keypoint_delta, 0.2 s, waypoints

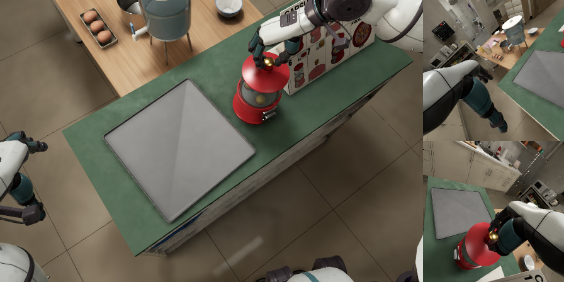R 181 703 501, 1 100 0, -99 1 11, 20, tips 20 37 152, 34 79 155, 9 77 154. L -334 636 155, 0 100 0, 21 0 -98, 119, tips 21 14 152, 30 -130 154, 6 -130 154. Camera 962, 3 93 36, 100 -3 0

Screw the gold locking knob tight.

R501500499482500494515500507t503514497i499492498m500494498 L499500500
